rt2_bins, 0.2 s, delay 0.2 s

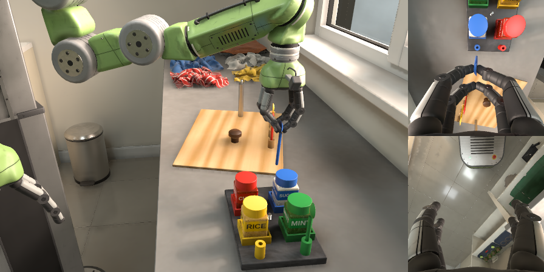R 383 -68 137, 0 0 -100, 0 100 0, 126, tips 18 -74 147, 18 74 147, -18 74 147, -18 -74 147. L 467 492 172, 0 0 -100, -59 -81 0, 0, tips 18 6 146, 18 -9 146, -18 -5 145, -18 5 145. Base. Camera 900 -95 508, -68 57 -46, 65 76 -2

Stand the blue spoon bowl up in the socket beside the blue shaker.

0 128 128 128 128 128 128 0 128 128 128 128 128 128 128 128 128 128 128 128 128 128 128 127 128 128 255 128 128 128 128 128 128 128 128 128 128 128 128 128 128 128
